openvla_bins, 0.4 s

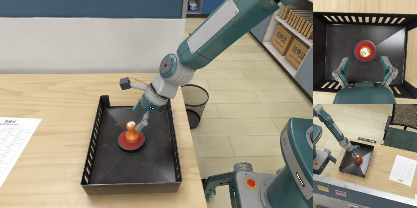R -61 47 624, -56 66 50, -14 -67 73, 70. Base. Camera 563, 3 -74 -67

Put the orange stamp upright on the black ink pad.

149 92 99 128 128 128 254 128 128 128
